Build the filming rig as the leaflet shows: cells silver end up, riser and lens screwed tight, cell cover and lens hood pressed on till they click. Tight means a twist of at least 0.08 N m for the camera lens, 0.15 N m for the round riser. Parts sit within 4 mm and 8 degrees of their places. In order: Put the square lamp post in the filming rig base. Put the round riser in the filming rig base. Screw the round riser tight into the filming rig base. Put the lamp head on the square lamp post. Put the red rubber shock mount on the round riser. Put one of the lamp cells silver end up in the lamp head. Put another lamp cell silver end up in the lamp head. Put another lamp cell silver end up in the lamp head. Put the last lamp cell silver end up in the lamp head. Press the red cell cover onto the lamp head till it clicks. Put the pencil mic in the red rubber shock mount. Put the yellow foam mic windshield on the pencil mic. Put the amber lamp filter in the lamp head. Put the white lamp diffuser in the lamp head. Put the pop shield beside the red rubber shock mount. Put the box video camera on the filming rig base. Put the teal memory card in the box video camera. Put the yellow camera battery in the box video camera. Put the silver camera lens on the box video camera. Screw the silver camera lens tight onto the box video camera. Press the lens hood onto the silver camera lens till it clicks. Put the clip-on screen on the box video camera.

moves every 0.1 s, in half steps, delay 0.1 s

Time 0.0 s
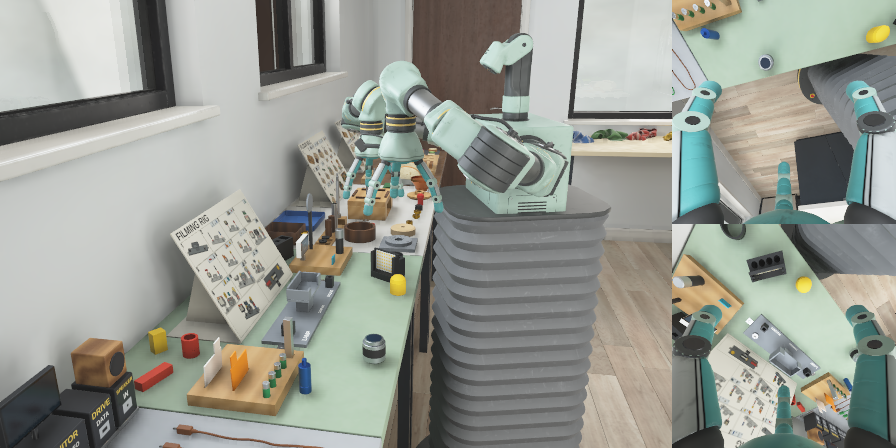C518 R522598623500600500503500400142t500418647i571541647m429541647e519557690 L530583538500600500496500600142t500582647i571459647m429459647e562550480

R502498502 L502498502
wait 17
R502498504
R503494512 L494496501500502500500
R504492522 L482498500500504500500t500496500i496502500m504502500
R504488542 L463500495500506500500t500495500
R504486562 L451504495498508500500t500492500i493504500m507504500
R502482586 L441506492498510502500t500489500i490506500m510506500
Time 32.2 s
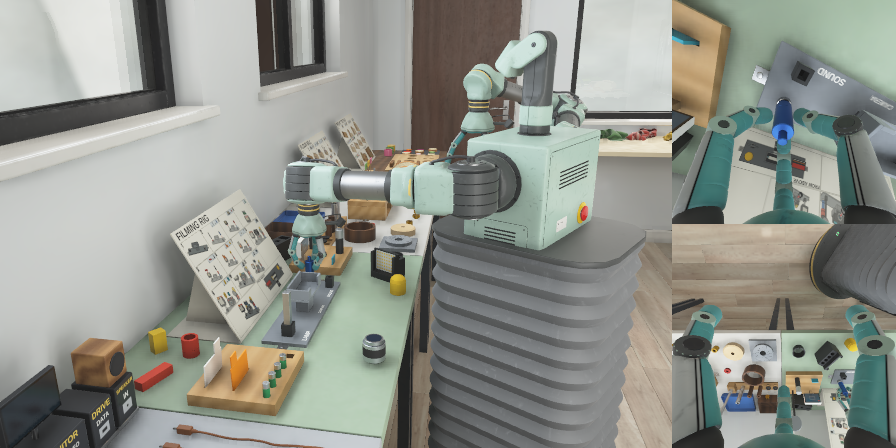C518 R605591675500600500430500428142t500418647i571541647m429541647e672556674 L479651628499600501565502424032t500523646i521487646m478487646e482577558

Lt500502500
hold
Lt500501500m501500500
L500498496500488500500
L502498496500464500500
L502498498500430500500
L502498500502398500500
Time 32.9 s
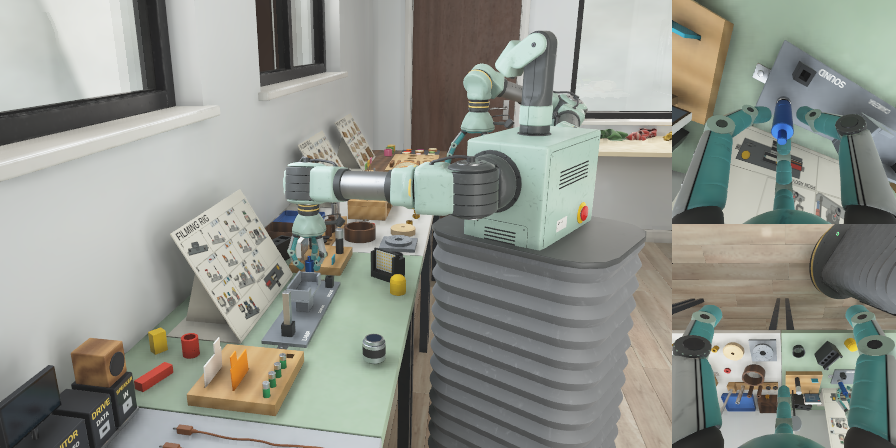C518 R605591675500600500430500428142t500418647i571541647m429541647e672556674 L479651628499600501576501435034t500525646i521487646m478487646e482577558

L502498500502378500500
L502498498500370500500e507524505
L500496498500366500500
L500498500500366500500
L498498500500366500500
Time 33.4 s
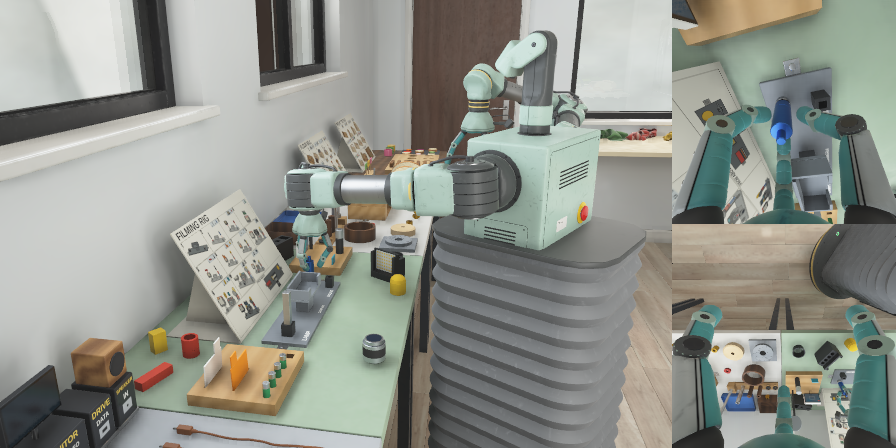C518 R605591675500600500430500428142t500418647i571541647m429541647e672556674 L479651629498600500596501529034t500525646i521487647m478487646e483581559

L500498500500366502500
L498498498500366502500
L500498498502368502500e509528507
L498496496502368500500
L498498496500366500500
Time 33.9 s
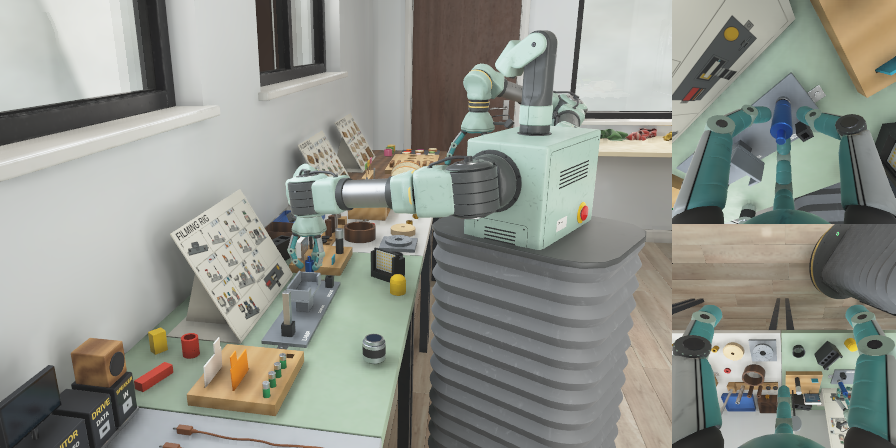C518 R605591675500600500430500428142t500418647i571541647m429541647e672556674 L479651629498600499519501598034t500525646i521487647m478487646e484586559

L498496496500366500500
L500498496500366500500
L497498494500366502500e508526503
L497498494500366502500
L499498494500368500500
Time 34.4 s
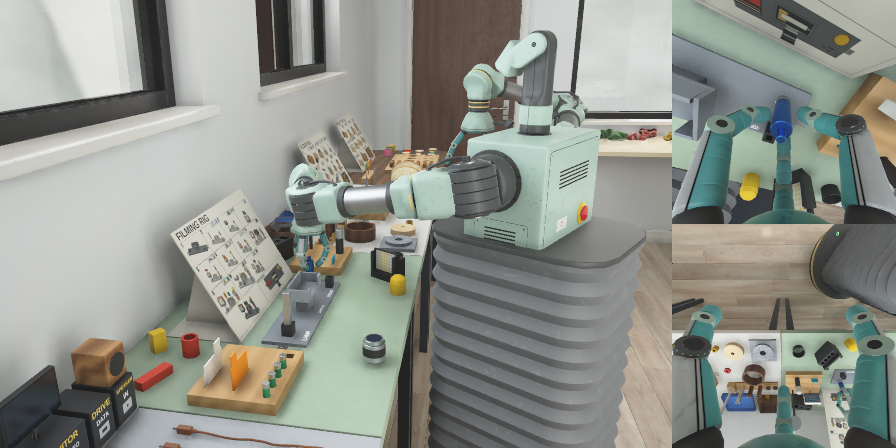C518 R605591675500600500430500428142t500418647i571541647m429541647e672556674 L478651629500600498421501562034t500525646i521487647m478487646e485592559

L501496494500368500500
L501498494500366500500e512532503
L501498494500366500500
L501498494500380500500
L501498494500404502500e502504500
